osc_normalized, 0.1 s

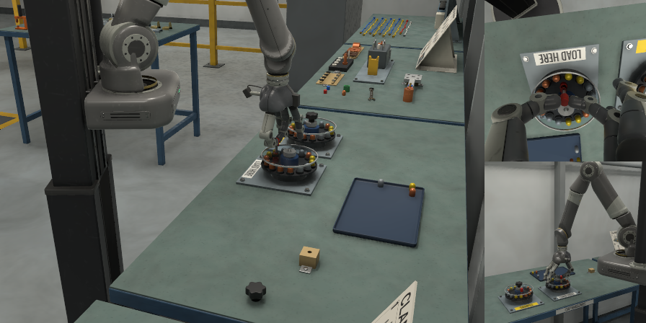R 436 92 99, 1 3 -100, 51 86 3, 10, tips 0 -19 157, 30 95 176, 0 14 159, -30 94 176. Base. Camera 316 -1314 666, 1 91 -41, 100 -2 0

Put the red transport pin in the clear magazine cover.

[0.001, 0.000, -0.018, 0.000, -0.007, -0.007, 1.00, 0.000, 0.000, 0.000, 0.000, 0.000, 0.000, 0.000, 0.000, 0.000, 0.000, 0.000, 0.000, 0.000, 0.000, 0.000]
